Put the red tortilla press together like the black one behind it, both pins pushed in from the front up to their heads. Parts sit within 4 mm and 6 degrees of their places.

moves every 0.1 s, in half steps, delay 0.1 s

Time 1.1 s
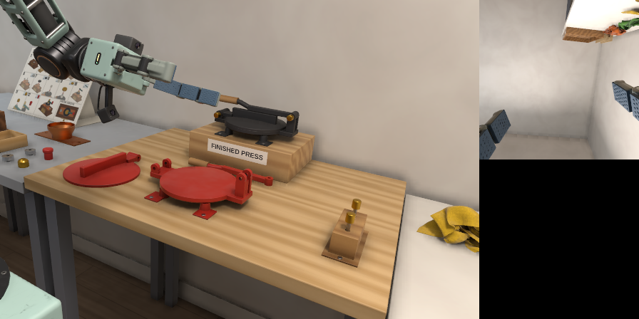C520 R488521385591507459536535586138e409451358

hold
B503503500
B512510500
B522518500
B528523500
B527523500
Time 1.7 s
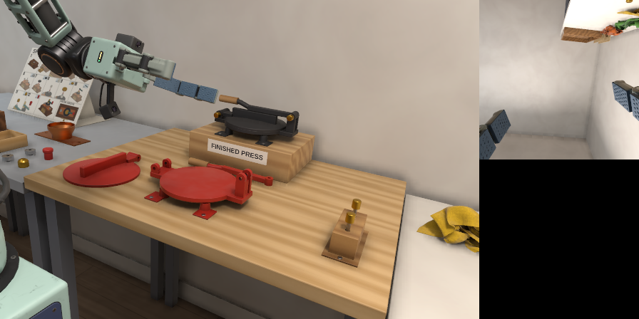C520 R486521396591507459536535586138e407451369

B521518500
B511510500
hold
hold
hold
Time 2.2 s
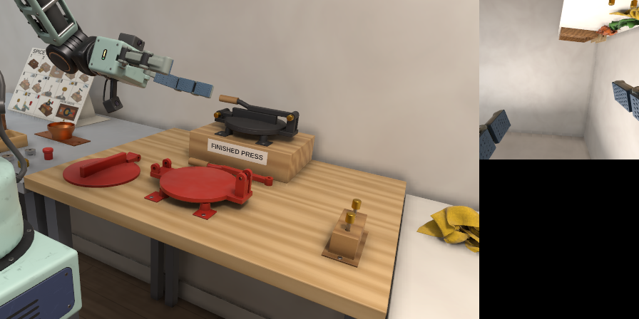C520 R484521403591507459537535586138e405451376

hold
hold
R484508512516498502460
R469520529534494501460
R449532545554494503460
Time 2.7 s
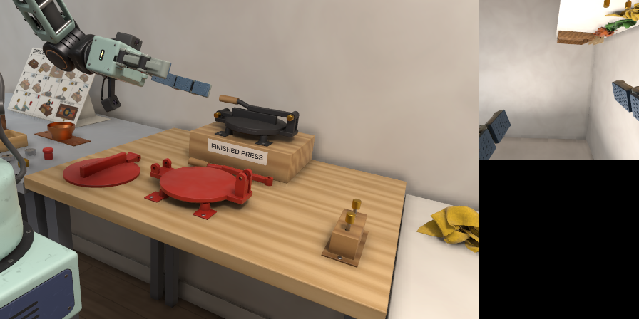C520 R482522405591511461535528589135e405450375

R437540559568496507460
R429546565576498511460
R425548567580502515460
R425548569580508519460
R425550569578512521466
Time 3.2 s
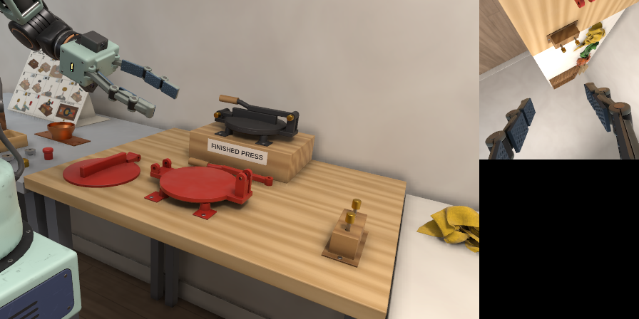C520 R463534422589540480535467588069e402449371

R427550569576516525500e486498486
R425550571577520529500
R425550571573524533500
R429550569569526537500
R429550569565530541500
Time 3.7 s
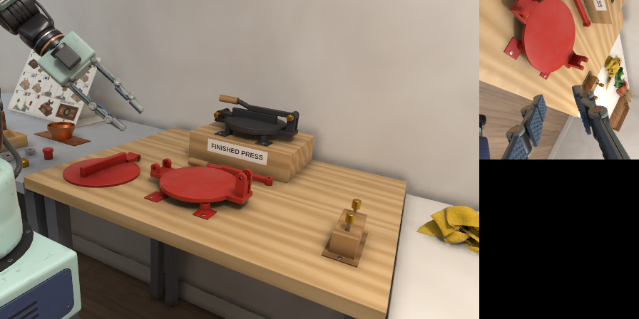C520 R443548441573568503562432540042e398449368

R429550569561534545500
R429552573557536549500
R429554573553538551500
R431554571547540553500
R433556569541540555500
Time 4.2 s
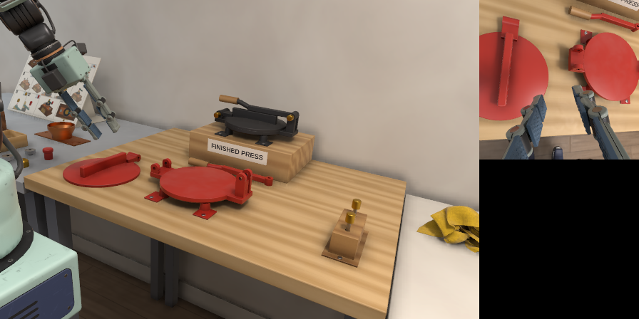C520 R421564463540587528591466475042e397452373

R447562565531534549500
R465566559523526540500
R487566544512516524500
R503556528504506510500
R506534512
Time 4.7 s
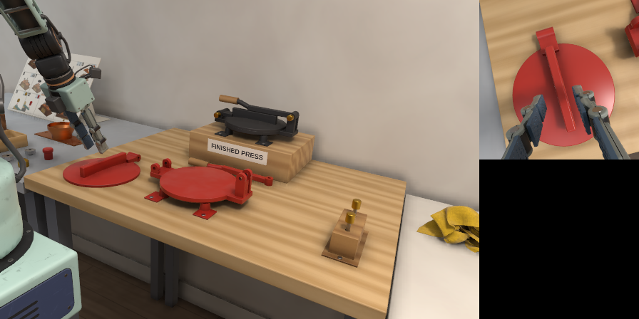C520 R412579476521591537588499453042e398458382

R506512504
hold
hold
hold
R500500498
hold
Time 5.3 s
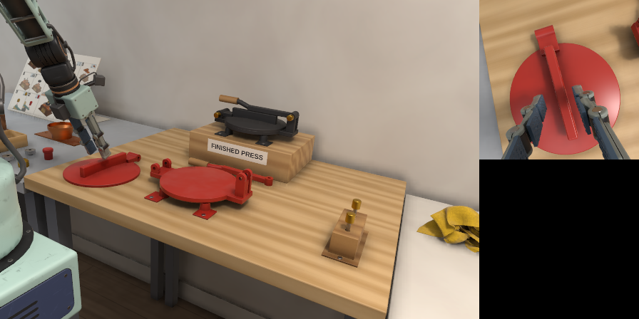C520 R413582477520591537588500453042e399461385

R500500498
hold
hold
hold
R508512512500498500500
R516528522502496500500
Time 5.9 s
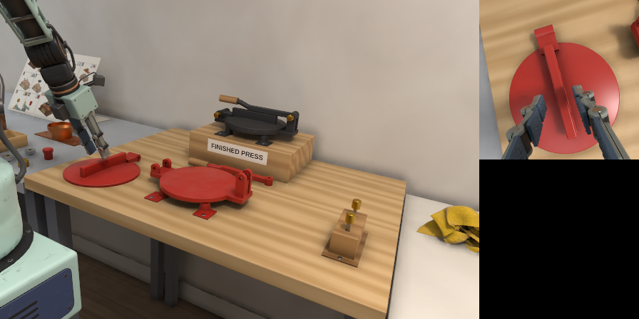C520 R413583478520591537589500454042e399461386

R518542524500496500500
R514544522
R506530514
R502514506
hold
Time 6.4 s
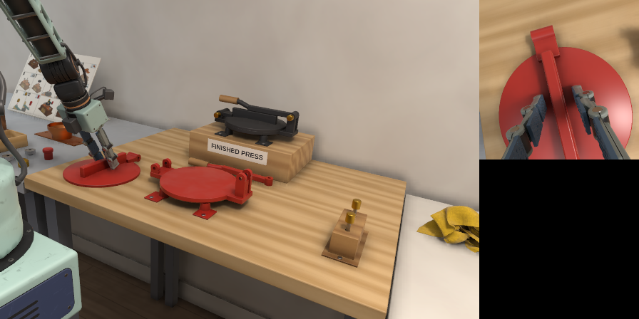C520 R416591482519591538590500455042e401467393

hold
R502502500500500500460
R502502500500500500460
R502502500500500500460
R500502500500500500464
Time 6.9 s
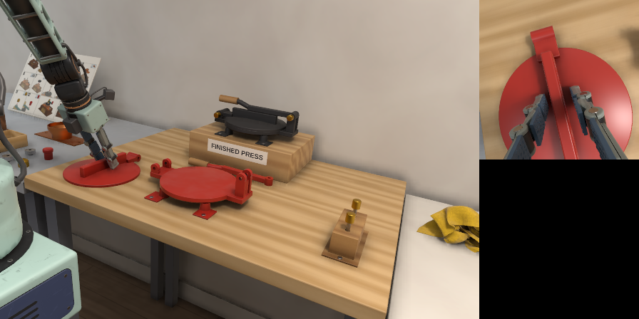C520 R417591482519591538590500456024e401467393

R498502500
hold
hold
hold
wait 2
R500472500
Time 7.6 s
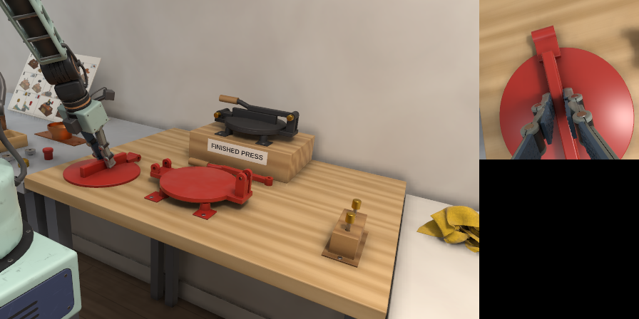C520 R416591483519591538590500456015e401467393

R500440500
R504408502502496500500
R514402496502488500500
R544428485502468500500
R570458475500450502500e612446474
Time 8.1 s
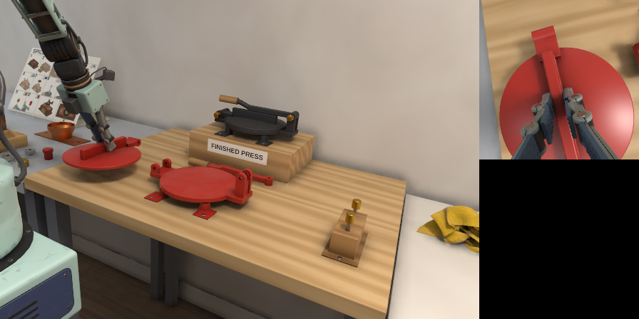C520 R419575482516591539593500462015e411455385

R583480470500444500500e624462482
R578488477500444500500e620478486
R574492475500446500500e618488486
R578492475500446500500e616498482
R580492475502444498500e606506482
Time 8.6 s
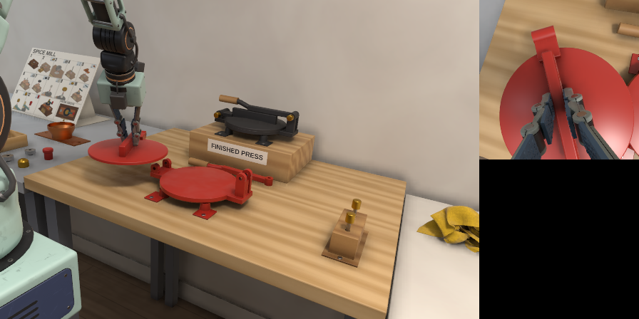C520 R440572474494591541599500515015e445449380

R584494474502438500500e604516482
R586492472502436500500e606526484
R591492470502434500500e600534486
R590494472502434498500e588540492
R586500472502440498500e574546499
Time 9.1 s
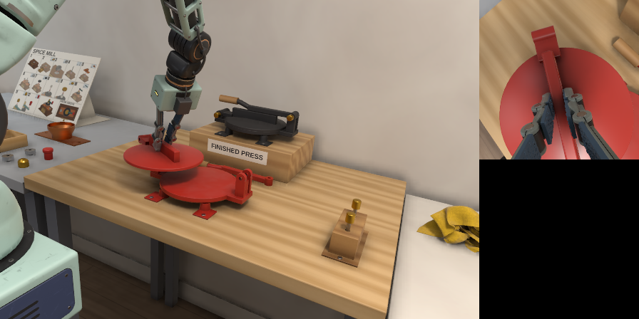C520 R461571468473591531576501565015e468454377

R578504475502450498500e560544501
R562512477502468500500e544534501
R544518481502486500500
R522512488
hold
